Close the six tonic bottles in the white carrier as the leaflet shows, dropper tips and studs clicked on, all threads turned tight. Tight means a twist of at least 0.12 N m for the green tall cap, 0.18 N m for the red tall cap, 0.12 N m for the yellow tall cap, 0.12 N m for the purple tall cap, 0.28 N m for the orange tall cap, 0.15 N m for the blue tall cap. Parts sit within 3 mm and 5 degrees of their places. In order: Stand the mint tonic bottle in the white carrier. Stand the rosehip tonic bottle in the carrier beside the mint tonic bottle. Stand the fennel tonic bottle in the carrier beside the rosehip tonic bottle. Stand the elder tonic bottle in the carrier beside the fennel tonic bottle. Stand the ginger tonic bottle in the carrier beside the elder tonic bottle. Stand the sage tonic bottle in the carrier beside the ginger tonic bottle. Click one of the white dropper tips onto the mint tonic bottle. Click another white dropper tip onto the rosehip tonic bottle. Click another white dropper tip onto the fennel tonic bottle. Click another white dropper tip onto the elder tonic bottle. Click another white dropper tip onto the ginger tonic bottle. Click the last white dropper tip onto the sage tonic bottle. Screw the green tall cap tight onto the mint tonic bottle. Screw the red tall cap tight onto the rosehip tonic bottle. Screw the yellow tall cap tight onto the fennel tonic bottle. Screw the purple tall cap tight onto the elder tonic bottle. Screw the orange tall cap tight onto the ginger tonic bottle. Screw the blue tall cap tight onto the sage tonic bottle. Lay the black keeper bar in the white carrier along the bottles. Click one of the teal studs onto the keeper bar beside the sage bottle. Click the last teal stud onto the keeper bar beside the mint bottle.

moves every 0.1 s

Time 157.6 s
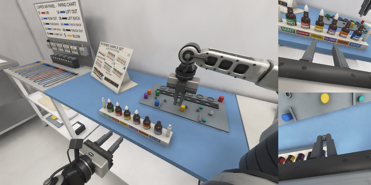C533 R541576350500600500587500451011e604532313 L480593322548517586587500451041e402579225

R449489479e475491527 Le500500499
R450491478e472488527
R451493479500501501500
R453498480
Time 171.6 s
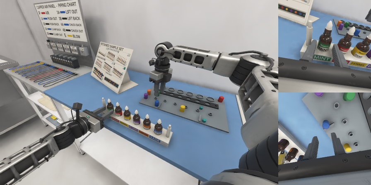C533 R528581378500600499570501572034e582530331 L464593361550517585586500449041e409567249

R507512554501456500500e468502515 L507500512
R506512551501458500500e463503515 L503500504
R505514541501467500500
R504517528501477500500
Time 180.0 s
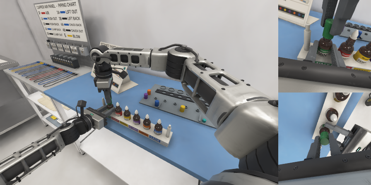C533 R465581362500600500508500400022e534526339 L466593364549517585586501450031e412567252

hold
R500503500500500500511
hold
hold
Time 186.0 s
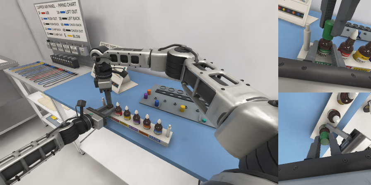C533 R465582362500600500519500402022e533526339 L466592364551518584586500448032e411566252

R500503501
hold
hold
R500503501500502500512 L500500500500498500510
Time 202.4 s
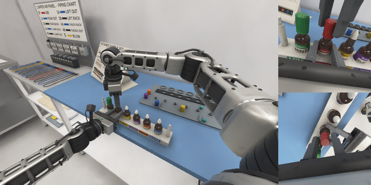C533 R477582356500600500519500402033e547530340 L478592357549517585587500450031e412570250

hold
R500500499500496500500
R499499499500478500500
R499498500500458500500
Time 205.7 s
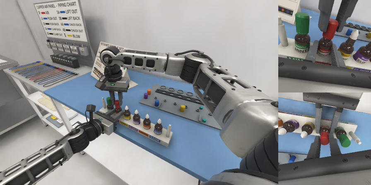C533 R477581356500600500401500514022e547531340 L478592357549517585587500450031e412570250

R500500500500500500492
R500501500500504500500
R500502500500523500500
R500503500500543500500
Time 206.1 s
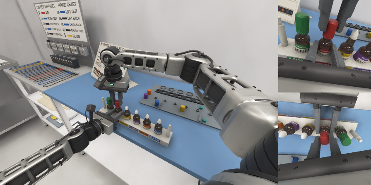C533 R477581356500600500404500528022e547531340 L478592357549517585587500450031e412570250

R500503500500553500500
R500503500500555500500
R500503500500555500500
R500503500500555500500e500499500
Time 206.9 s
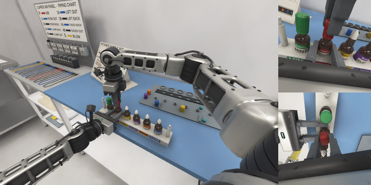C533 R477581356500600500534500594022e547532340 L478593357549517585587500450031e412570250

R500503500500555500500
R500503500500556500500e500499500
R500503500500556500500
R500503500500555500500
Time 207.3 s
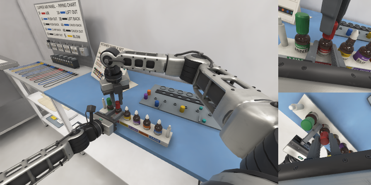C533 R477582356500600500592500539022e547532340 L477593357549517585587500450031e413571250

R500503500499555500500
R500503500499556500500
R500503500500556500500
R500503500500555500500e501498500 Le500502499
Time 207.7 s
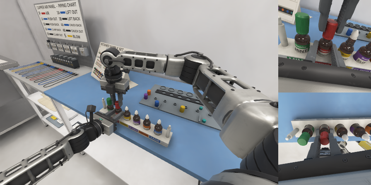C533 R477582356500600500591500459022e547532340 L478593357549518585587500450031e413571250

R500503500500555500500
R500503500500554500500
R500503500500543501500
R500503500500529501500
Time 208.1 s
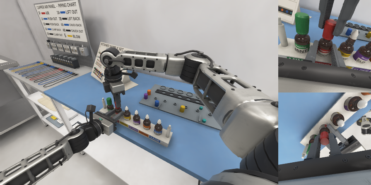C533 R477582356500600500541500409022e547531340 L478593357550517585586500449032e412570250

R500503500499516500500
hold
hold
R500503500500501500512 L500500500500499500510
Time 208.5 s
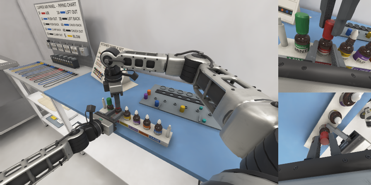C533 R477582356500600500529500404022e547531340 L478593357550517585586500449031e412571250

hold
hold
hold
R500498500 L499500499
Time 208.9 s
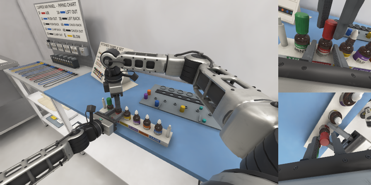C533 R477583356500600500528500404034e547532340 L478593357549517585586500450041e413571250

R500491500 L495500492
R502482500500499500500 L491500485
R512479501500491500500 L489500480
R526481504500480500500 L492500479
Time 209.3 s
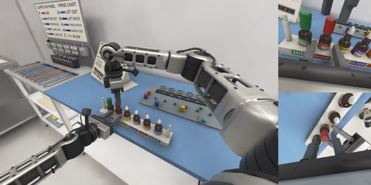C533 R479577356500600500533500406034e549529340 L474593351549517585587500450041e408571245

R541489506500469500500 L504500478
R552498507500460500500 L517500480
R557505507500456500500 L525500487
R557508508500455500500 L527500495
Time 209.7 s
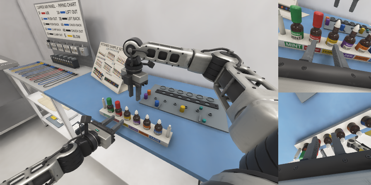C533 R500575359500600500578501437034e568530337 L480593343549517585587500450041e407574242

R556510508500455499500 L522500505
R556510507500456499500 L515500514
R555511507499455500500 L511500518
R555512508500455500500 L510500517
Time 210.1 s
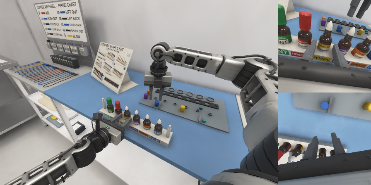C533 R524579362500600500600500499034e587532328 L487593348549517585587500450041e413574247

R556512508500455499500 L506500510
R555512507500455499500
R552512507500457500500
R548512507500461500500
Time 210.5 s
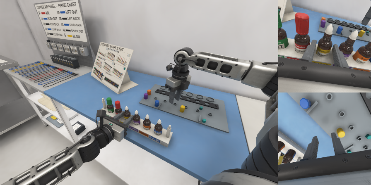C533 R548584366500600500580500560034e601533317 L489593351549517585587500450041e415574250

R536514505500471500500
R522516503500481500500
R510512501500491500500
R503506500
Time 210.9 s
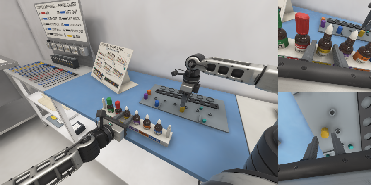C533 R559590367500600500558501582034e605533312 L489593351549517585587500450041e415574250

hold
hold
hold
R500507500
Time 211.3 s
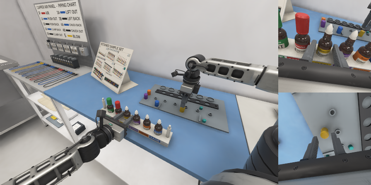C533 R559591367500600500558500582034e605533312 L489593351549517585587500450041e415574250

R500514500
R500517500
R500515500 L500500501
R500510500
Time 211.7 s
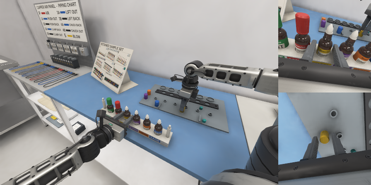C533 R559597367500600500558500582034e605533312 L489593351549517585587500450041e415574250

R500506500 L500500500
hold
hold
hold
R500500500500499500466 L500500500500500500460
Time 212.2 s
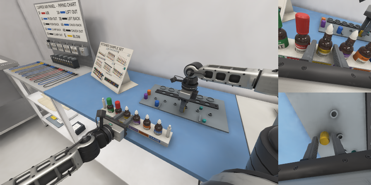C533 R559599367500600500558500582034e605534312 L489593351549517585587500450041e415574250

L500500500500500500460
L500500500500500500468
hold
R500496500
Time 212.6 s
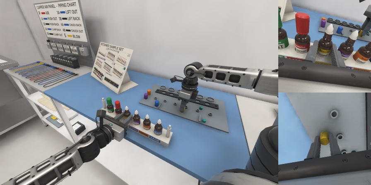C533 R559598367500600500557500582022e605534312 L489593351549517585587500450031e415574250

R500488500
R497479500500497500500
R493470499500491500500
R484470496500479499500
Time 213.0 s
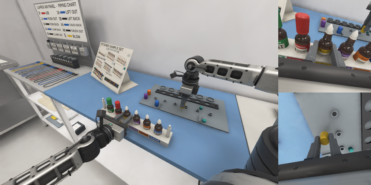C533 R558590367500600500552500586022e605533312 L489593351549517585587500450031e415574250

R472476493500465499500
R465483492500456500500
R464488491500453500500
R464490491500453500500e484497516 Le499500500
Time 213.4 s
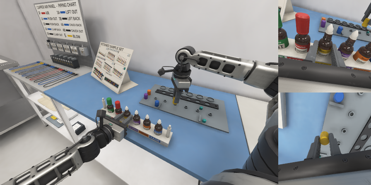C533 R544582363500600500493500600022e600533318 L489593351549517585587500450031e415574250

R463490491500453500500
R463489491500453500500
R464490491499453500500
R464490491499453500500
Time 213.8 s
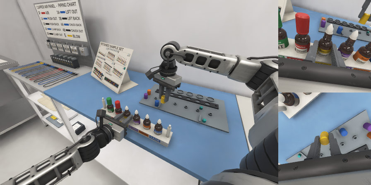C533 R528577359500600500430500571022e591532325 L489593351549517585587500450031e415574250

R464490491500453500500
R464491491500453500500e475495515
R463492491500453501500e474493514
R463493492500453501500
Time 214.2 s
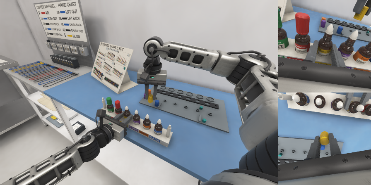C533 R512572355500600500400500508022e580529332 L489592351549517585587500450031e415573250

R463494492500453500500
R463495491500452500500
R463498491500452500500
R466502492500457500500
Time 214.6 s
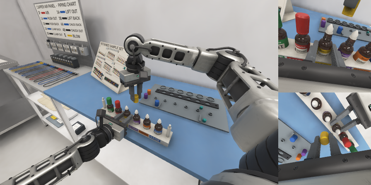C533 R496570351500600500420500440022e566529337 L489592351549517585587500450031e415573250

R472507493500465500500
R482508495500477500500
R492506498500490500500
R499503500
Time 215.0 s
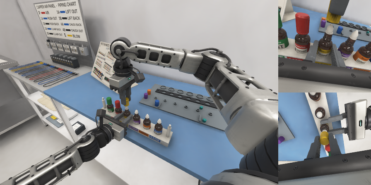C533 R488573349500600500447500415022e558530339 L489592351549517585587500450031e415573250

hold
hold
R500500500500500500500
hold
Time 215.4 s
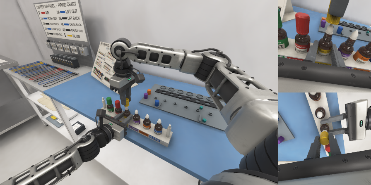C533 R488573349500600500447500415022e558530339 L489592351549517585587500450031e415573250

R500504500
R500511500
R500515500
R500514500e501503500
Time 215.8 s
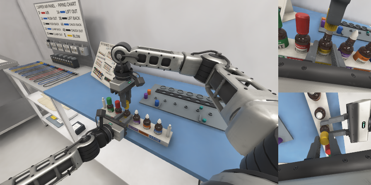C533 R488577349500600500447500415022e558532339 L489592351549517585587500450031e415573250

R500510500e501501500
R500508500e503501499
R500506500500511500500
R500503500500532500500
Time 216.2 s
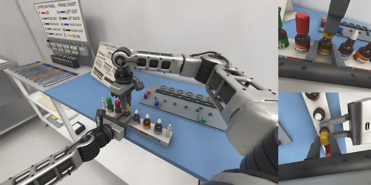C533 R488580349500600500441500419022e559532339 L489592351549517585587500450031e415573250

R500503500500547500500
R500503500500552500500
R500503500500552501500
R500503500500552501500
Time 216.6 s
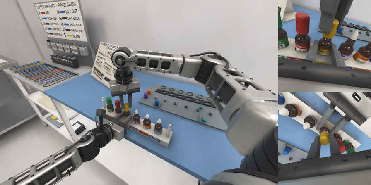C533 R488580349500600500402500478022e559532339 L489592351549517585587500450031e415573250

R500503500500553500500
R500503501500553500500e499499500
R500503500500552500500
R500503500501552500500
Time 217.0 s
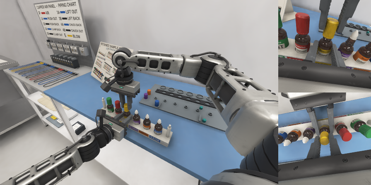C533 R488581349500600500415500553022e559532339 L489593351549517585587500450031e415574250

R500503500501553500500
R500503501500553500500
R500503501500552500500e502498499
R500503501501552500500
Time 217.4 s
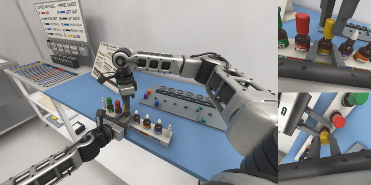C533 R488581349500600499477500597022e559532339 L489592351549517585587500450031e415573250

R500503500501553500500
R500503501500553500500
R500503501500552500500
R500503501500553500500
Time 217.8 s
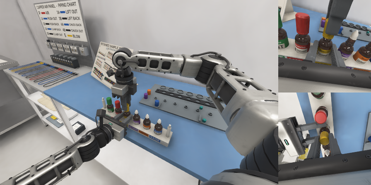C533 R488581349500600500552501585022e559532339 L489592351549517585587500450031e415573250

R500503501500553500500
R500503501500552499500
R500503500500552499500e498498500
R500503500500553500500
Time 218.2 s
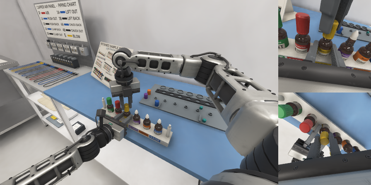C533 R488581349500600500597500524022e559532339 L489592351549517585587500450031e415573250

R500503500500553500500
R500503501500553500500
R500503501500552500500
R500503501500552500500
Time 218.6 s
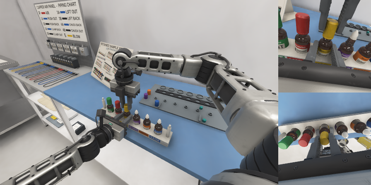C533 R488581349500600500586500449022e559532339 L489592351549517585587500450031e415573250

R500503501500553500500e499499500
R500503500500553500500
R500503500500541500500
R500503500500520500500
